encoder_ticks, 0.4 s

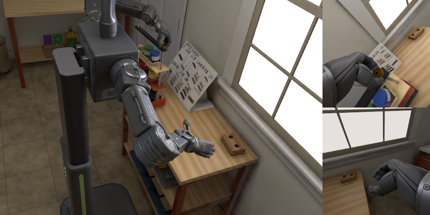R joints 75 102 -124 136 -25 -34 160, 371 -330 303, 46 54 -71, 77 -64 0, 24, tips 13 21 104, 18 58 106, 3 58 105, -11 58 103, -23 60 91. L joints 117 84 -119 127 69 -57 40, 453 309 421, -1 0 -100, -98 17 1, 22, tips 13 -23 104, 18 -58 105, 3 -57 105, -11 -51 102, -23 -53 91. Torso joints 923. Base. Camera -264 -1059 1240, 38 68 -63, 91 -40 11
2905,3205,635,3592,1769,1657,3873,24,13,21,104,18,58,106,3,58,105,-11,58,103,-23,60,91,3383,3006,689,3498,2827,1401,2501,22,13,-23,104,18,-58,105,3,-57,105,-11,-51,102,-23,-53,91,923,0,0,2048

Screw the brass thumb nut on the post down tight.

2905,3205,636,3593,1770,1656,3872,24,13,21,104,18,58,106,3,58,105,-11,58,103,-23,60,91,3323,2960,735,3277,3383,1402,1550,7,14,-43,97,17,-43,101,4,-50,104,-11,-51,102,-23,-53,91,923,0,0,2048
